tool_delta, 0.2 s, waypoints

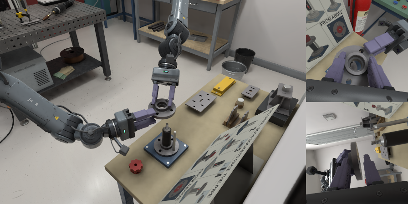R -13 501 518, 90 1 43, -1 100 0, 30. L 25 473 559, -16 61 -77, -98 1 21, 47. Base. Camera 689, -1 64 77, 100 1 0

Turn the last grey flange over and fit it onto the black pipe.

R501500509500500500500 L501500499500501500490 B500500500
